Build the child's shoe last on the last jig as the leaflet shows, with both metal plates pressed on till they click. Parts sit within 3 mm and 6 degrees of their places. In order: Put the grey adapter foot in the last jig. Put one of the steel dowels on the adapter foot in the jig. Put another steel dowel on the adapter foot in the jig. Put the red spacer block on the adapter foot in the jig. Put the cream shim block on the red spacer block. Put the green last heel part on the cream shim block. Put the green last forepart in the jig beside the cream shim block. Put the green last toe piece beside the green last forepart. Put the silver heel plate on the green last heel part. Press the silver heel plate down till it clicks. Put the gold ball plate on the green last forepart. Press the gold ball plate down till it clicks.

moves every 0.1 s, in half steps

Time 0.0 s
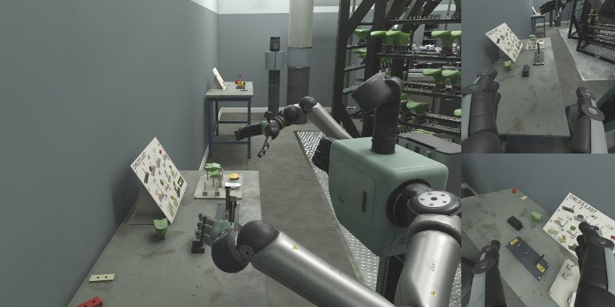C519 R518614618421545458441466573126t500425645i523574647m500574647r477574647e631627624 L499621458498534594599517496126t500576645i523426647m500426647r477426647e571619366

R503498498 L502498499
R503496498 L502496499
R502488499e498490501 L503490498e500490500
R502478499e500478500 L504478500e500480500
R503468498e500470500 L504468500e500470500
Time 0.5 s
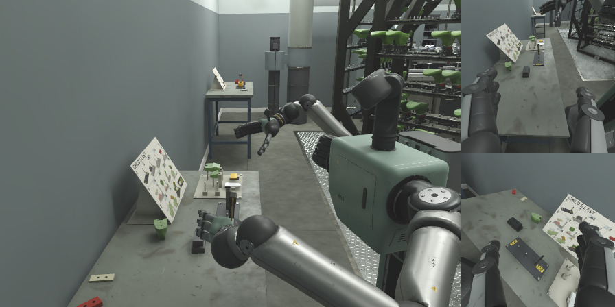C519 R518611618421545458441466573126t500425645i523574647m500574647r477574647e631625624 L499617458498534594599517496126t500576645i523426647m500426647r477426647e571616366

R504460500e498464501 L503462498e500464500
R503452501e497458502 L502452499e498458501
R502450499e498454504 L502450499e498456501
R503456498e498458501 L502456499e498460501
R503460498e500462500 L503462498e500462500
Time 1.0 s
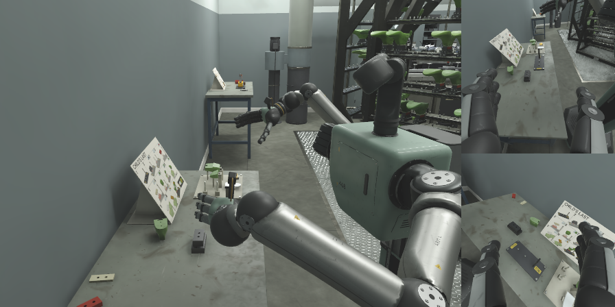C519 R518599618421545458441466573126t500425645i523574647m500574647r477574647e630613625 L499605458498534594599517496126t500576645i523426647m500426647r477426647e570605366

R502460499e500462500 L503460498e500462500
R502460499e498462501 L503460498e500462500
R503462498e498464501 L503462501e498462501
R503462498e500464500 L503464501e500464500
R503462498e500466500 L503464498e498466501
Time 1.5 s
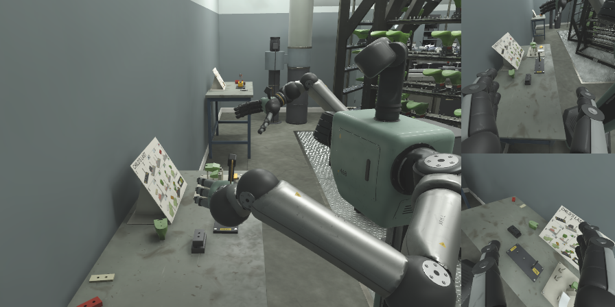C519 R518588618421545458441466573126t500425645i523574647m500574647r477574647e630603625 L499595458498534594599516496126t500576645i523426647m500426647r477426647e570595366

R503462498e498464501 L503460498e500464500
R502466499e500466500 L503466498e500466500
R503464501e500466500 L503466498e500466500
R504464500e498466501 L502464499e498466501
R503466498e499468498 L502466499e498466501
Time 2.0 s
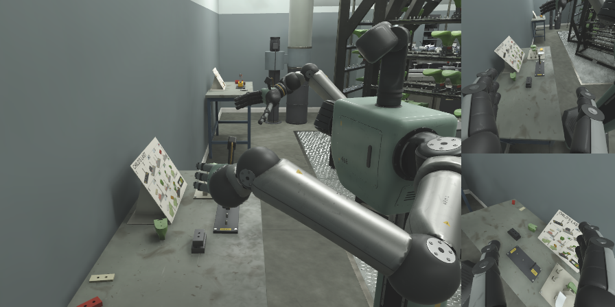C519 R518579618421545458441466573126t500425645i523574647m500574647r477574647e630594625 L499586458498534594599517496126t500576645i523426647m500426647r477426647e571585366

R502462499e500464500 L503462498e500462500
R503462498e500464500 L504462500e500464500
R503460498e498464501 L504462500e498464501
R503460498e498462501 L503462498e498462501
R502460499e500460500 L502458499e500460500
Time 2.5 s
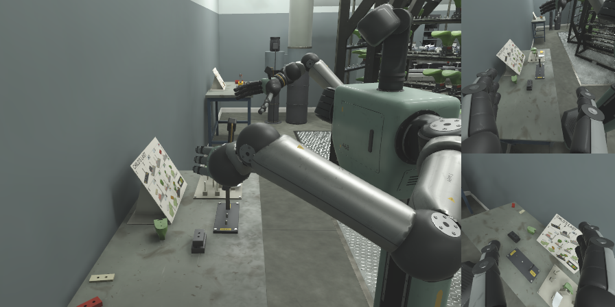C519 R518570618421545458441466573126t500425645i523574647m500574647r477574647e630584625 L499576458498534594599517496126t500576645i523426647m500426647r477426647e571575366

R503462498e500464500 L502462499e500462500
R504464500e498466501 L503464498e500466500
R503464498e498466501 L503466498e500468500
R503466498e500468500 L504468500e500468500
R503468498e499468498 L503468498e500468500
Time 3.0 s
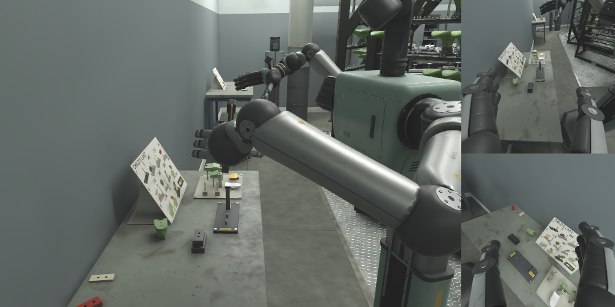C519 R518559618421545458441466573126t500425645i523574647m500574647r477574647e630574625 L499566458498534594599517496126t500576645i523426647m500426647r477426647e571566366

R502474499e502470496 L503474498e501468502
R502484499e502480496 L502484499e501478502
hold
R504496500
L504496500
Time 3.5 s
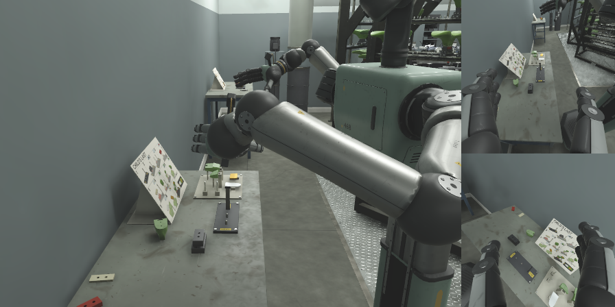C519 R518557618421545458441466573126t500425645i523574647m500574647r477574647e631570624 L498564458498534594599516496126t500576645i523426647m500426647r477426647e571561366

hold
hold
E503501
E520504
E550511
E584518
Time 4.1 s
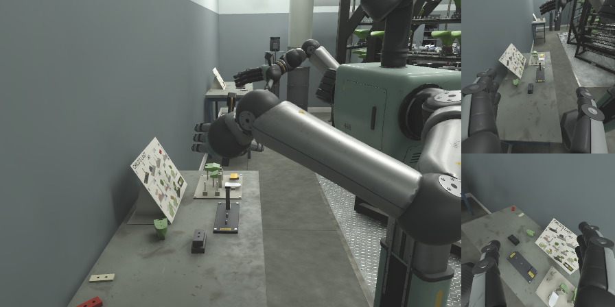C519 R518557618421545458441466573126t500425645i523574647m500574647r477574647e631569624 L499563458498534594599517496126t500576645i523426647m500426647r477426647e571561366

E610524
E622527
E617526
E596521
E562514
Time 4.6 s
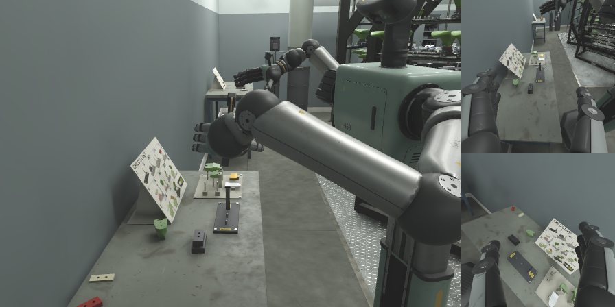C519 R518557618421545458441466573126t500425645i523574647m500574647r477574647e631569624 L499563458498534594599517496126t500576645i523426647m500426647r477426647e571561366

hold
hold
L502498499
hold
hold
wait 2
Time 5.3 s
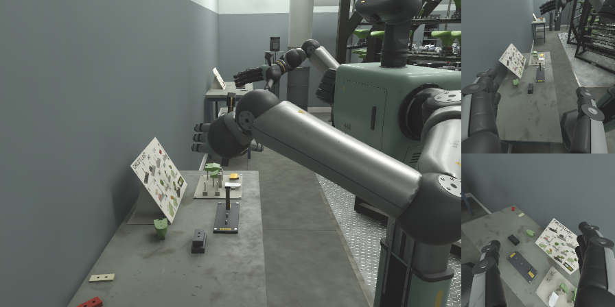C519 R518557618421545458441466573126t500425645i523574647m500574647r477574647e631569624 L499563458498534594599517496126t500576645i523426647m500426647r477426647e571561366

B502498496
B506493487
B510487476
B514481465
B519476455
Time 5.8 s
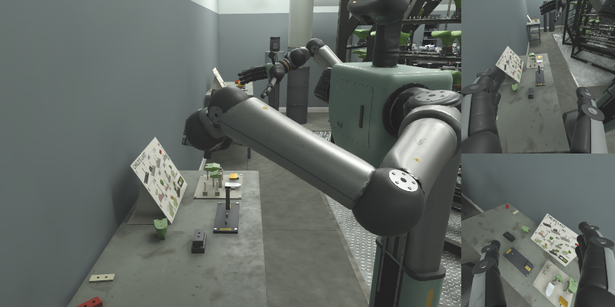C519 R522556627418545464447465577126t500425645i523574647m500574647r477574647e634569627 L491563469504534594598517490126t500576645i523426647m500426647r477426647e556561373

B522472447
B525467439
B527463433
B529461427
B530459423
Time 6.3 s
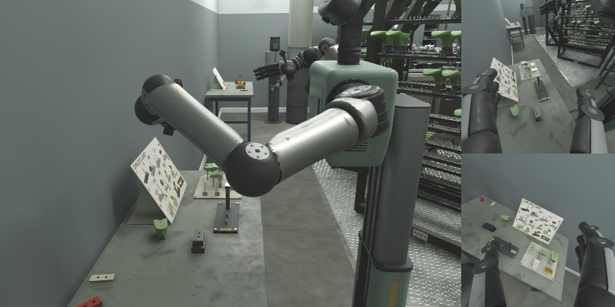C519 R537556663412545484466466588126t500425645i523574647m500574647r477574647e647569635 L470563516526534590593517467126t500576645i523426647m500426647r477426647e511561407

B530458423
B530457422
B529459424
B529460426
B528462430
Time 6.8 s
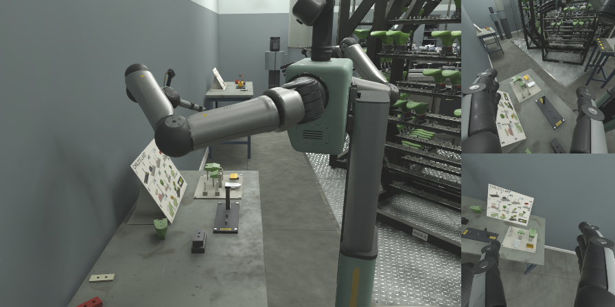C519 R571557702411545512496466594126t500425645i523574647m500574647r477574647e664569640 L461563585554534577577516439126t500576645i523426647m500426647r477426647e468561462

B525466437
B522470444
B519475453
B516480463
B512486472
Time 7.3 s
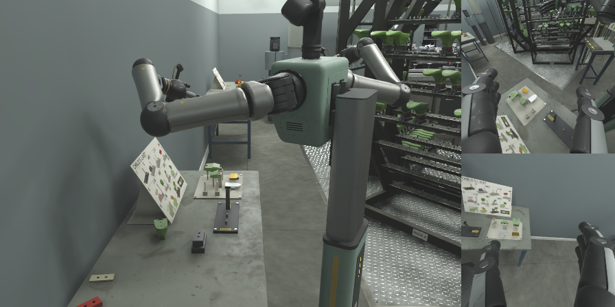C519 R594557719415545527512466593126t500425645i523574647m500574647r477574647e677570641 L466563622566534567566516426126t500576645i523426647m500426647r477426647e449561505

B507492483
hold
hold
hold
hold
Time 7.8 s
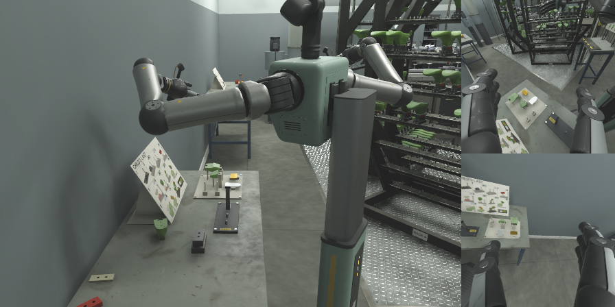C519 R598556720416545530515466593126t500425645i523574647m500574647r477574647e679570641 L467563626568534565564517425126t500576645i523426647m500426647r477426647e447561511

hold
hold
hold
hold
hold
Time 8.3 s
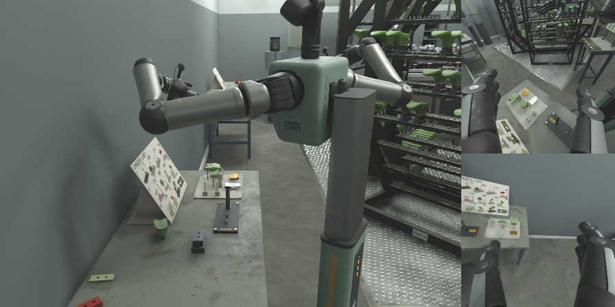C519 R598557721416545530515466593126t500425645i523574647m500574647r477574647e679569641 L467563628568534565564516425126t500576645i523426647m500426647r477426647e447561512

hold
Li500495498r500495498
Li500485492r500485492
Li500481490r500481490
Li500478486r500478486
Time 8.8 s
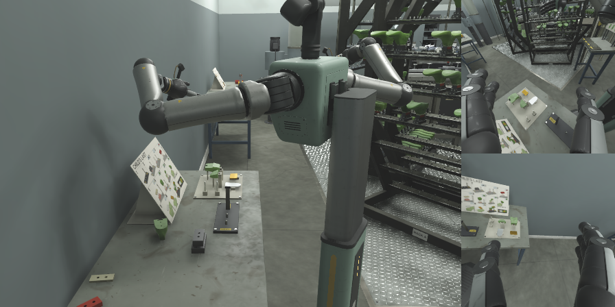C519 R598557721416545530515466593126t500425645i523574647m500574647r477574647e679569641 L467563627568534565564516425126t500576645i523411639m500426647r477411639e447561512

Li500484489r500484489
Li500490492r500490492
Li500495496r500495496
hold
R497498495 L501500494t500498500m500502500
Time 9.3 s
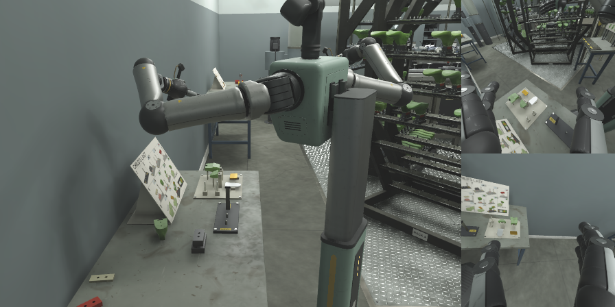C519 R598557720416545530515466593126t500425645i523574647m500574647r477574647e679569641 L467563627568534565564517425126t500576645i523397629m500426647r477397629e447561512

R482500490500498500500 L503506479498498501500t500494500m500506500
R460504483499496498500 L503514457497494502500t500491500m500509500
R432508472498492497500 L503526431496490505500t500490500m500510500
R406512465494486494500 L505538411493486507500t500490500m500510500
R390518462493482493500 L505548397487482509500t500492500m500511500
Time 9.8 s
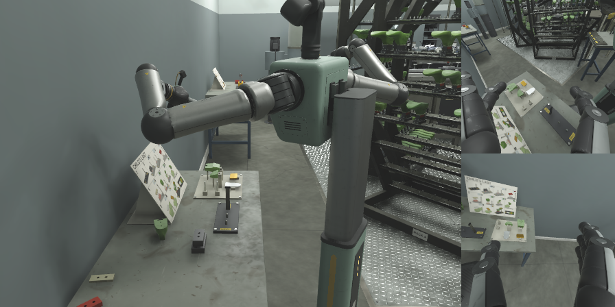C519 R583559716415548523508468594126t500425645i523574647m500574647r477574647e677570648 L467569614562539568569516429109t500565645i523397629m500438647r477397629e452563496

R382522462492478491500 L506554391482476509500t500493500m500511500
R379524464490474488500e467468600 L509560392478472510500t500494500m500511500
R380528466489472486500e454456613 L509566396476470511500t500494499m500511500
R383534466490468485500e442448613 L509572404475468509500t500493499m500511500
R384540468491466482500 L510578408472466508500t500492499m500511500
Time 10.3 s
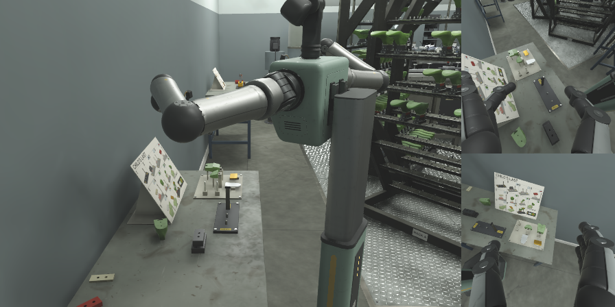C519 R546568704421561493476479595126t500425645i523574647m500574647r477574647e666560675 L468590583534561572586510451080t500554645i523397629m500456647r477397629e472552463

R388548470491464479500 L508586416472466508500t500492500m500510500
R389558469493462478500 L507594422473466506500t500491500m500505500
R398572471493462478500 L506600432473468503500t500491500m500504500
R410584475496462479500 L506604439475470502500t500491500
R427594478500466481500 L505608449478474500500t500491500
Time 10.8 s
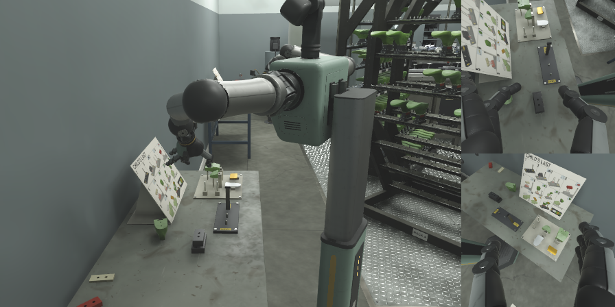C519 R520586696441573466444493583126t500425645i523574647m500574647r477574647e637546703 L469615566513577563597504475063t500544645i523397629m500463647r477397629e486539453

R443602482499472484500 L507614455481476500500t500497500m500509499
R467594490500480488500 L507618462481478500500t500487498i500503502m500524494r500503502
R487578494502486492500 L506618472484482501500t500498500i500500499m500499500r500500499
R498556497 L506616480487486499500t500498500i500499499r500499499
R501534497502498499500 L505610485490488499500
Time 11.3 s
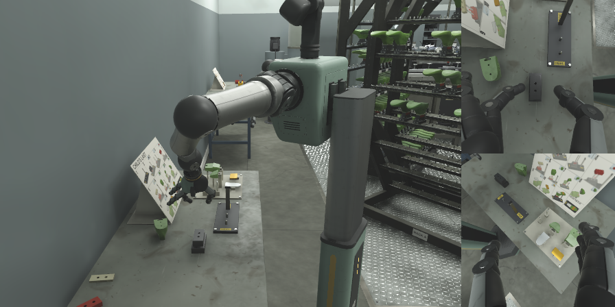C519 R511610693456578456429500571126t500425645i523574647m500574647r477574647e618547710 L469648558503586552600500493047t500536645i523399630m500471646r477399630e481548456

R502514499 L505592490493490500500
L503574493494494502500m500498500
L502550496497496502500
L502530499
L503514498
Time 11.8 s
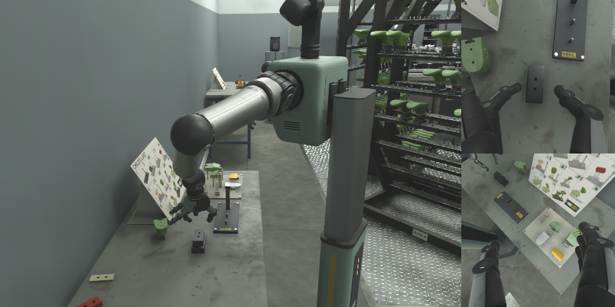C519 R511612693456579456429500571126t500425645i523574647m500574647r477574647e618547710 L469666556500588548600500499054t500537645i523397629m500465647r477397629e478560459

hold
hold
L500498500
hold
hold
R503498498
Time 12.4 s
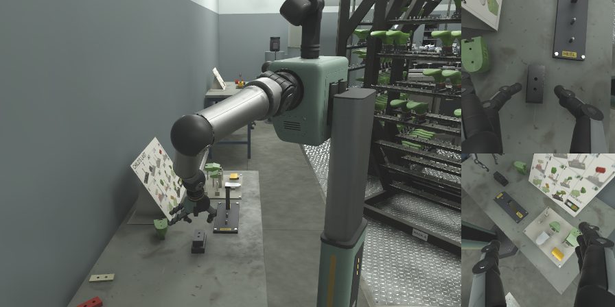C519 R511612693456579456429500571126t500425645i523574647m500574647r477574647e618547710 L469667556500588548600501499054t500537645i523397629m500465647r477397629e478560459

hold
hold
L502500499
L497512502499500498500
L494526506
R502498499 L494544506
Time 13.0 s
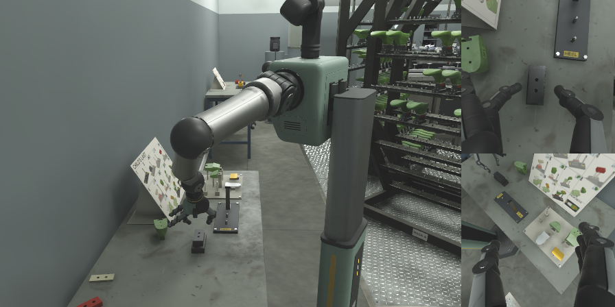C519 R512612693456579456429500571126t500425645i523574647m500574647r477574647e618547710 L468670557501588548600500499054t500537645i523397629m500465647r477397629e477563460

L497560502e487538520
Re496494500 L498558501e489536519
L500544500
L505532497
L503518498
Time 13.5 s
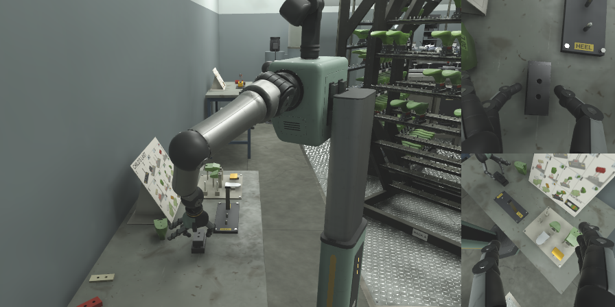C519 R512611693456579457429500571126t500425645i523574647m500574647r477574647e618547710 L468683558501588548600499498054t500537645i523397629m500465647r477397629e476572464

hold
hold
L502500499
hold
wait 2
L502496499
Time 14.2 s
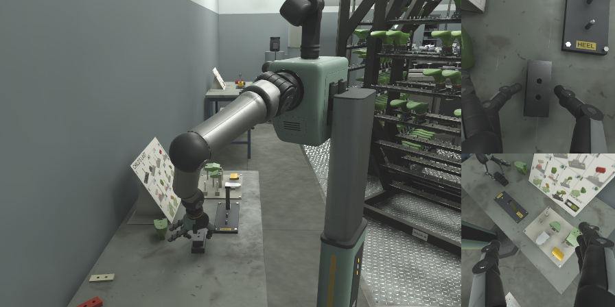C519 R512611693456579456429500571126t500425645i523574647m500574647r477574647e618547710 L468684558501588548600500499054t500537645i523397629m500465647r477397629e476572465

L503496498
hold
hold
hold
L499502498t500497500m500504500
L497504499t500493500m500507500
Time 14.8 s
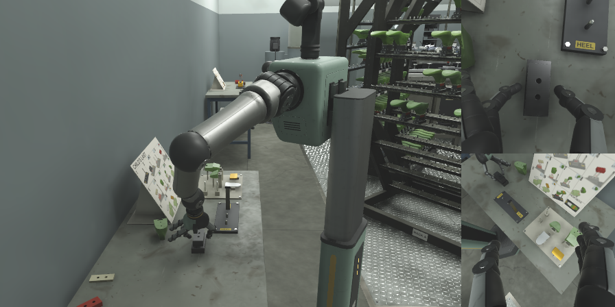C519 R512611693456579456429500571126t500425645i523574647m500574647r477574647e618547710 L468684558501588548600500499054t500536645i523397629m500465647r477397629e476572465

L500504500t500490500m500510500
Lt500488500m500511500
Lt500488500m500512500
Lt500497499i500501501m500505498r500501501
L499498498t500487495i500504503m500521492r500504503
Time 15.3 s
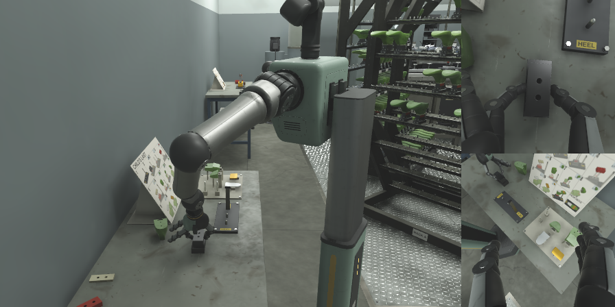C519 R512611693456579456429500571126t500425645i523574647m500574647r477574647e618547710 L468685558501588548600500499034t500527645i523397629m500475647r477397629e476573465

Lt500475489i500506505m500538480r500506505
Lt500467484i500506505m500545472r500506505
Li500506505m500544474r500506505
Lt500466484i500506505m500546473r500506505
Li500507505r500507505
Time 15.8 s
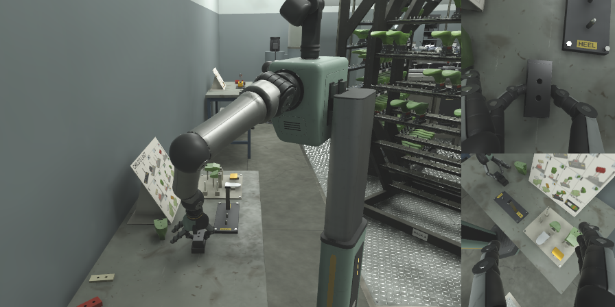C519 R512611693456579456429500571126t500425645i523574647m500574647r477574647e618547710 L468685558501588548600500499031t500526644i523406636m500477646r477406636e475573465

L501496497i500507504r500507504
L501488497i500506504r500506504
L502476499i500506504r500506504
L505454508i500507504m500546472r500507504
L513436520i500504502m500547471r500504502
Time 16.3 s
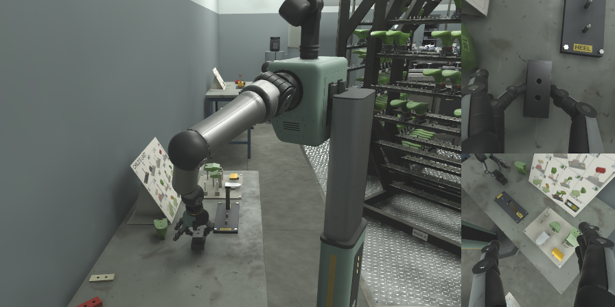C519 R511611693456579457429500571126t500425645i523574647m500574647r477574647e618547710 L468680559501588547600500499031t500525644i523416643m500477646r477416643e476571464

L527422538
L541424557500502500500i500502501r500502501
L549438573
L554456580500502500500
L556466583
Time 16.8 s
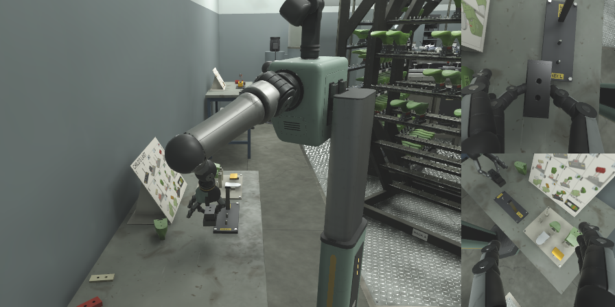C519 R511611693456579457429500571126t500425645i523574647m500574647r477574647e618547710 L480666576501588547600500497031t500525644i523419644m500477646r477419644e472574469

L556474583
L552486573500502500500e476560573
L546498561e481550567
L527508535503502501500e494532539
L512514511e503516512
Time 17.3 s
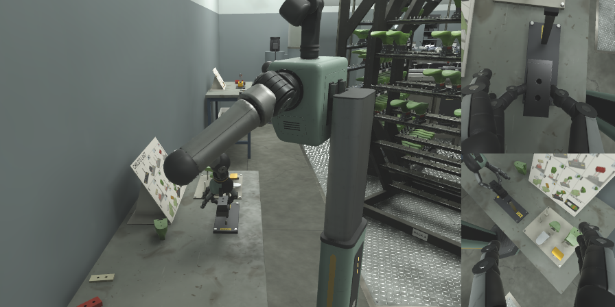C519 R512612694456579456429500571126t500425645i523574647m500574647r477574647e618547710 L490667593502588547600500496031t500525644i523419644m500477646r477419644e467590485

L502508496e504504502
L503496493500500500500e499500503
Le497498502
hold
L502492499
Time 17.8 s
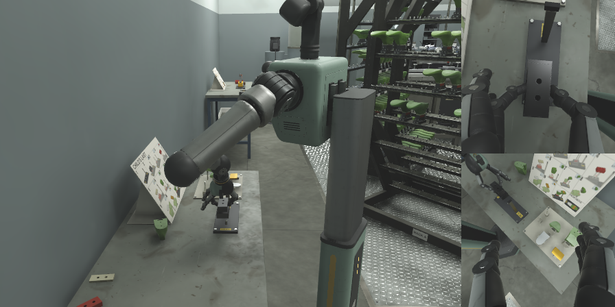C519 R511611693456579456429500571126t500425645i523574647m500574647r477574647e618547710 L490668593502588547600500496031t500525644i523419644m500477646r477419644e468591485

L508496512
L514500525
L517512530
L515522526
L509520513
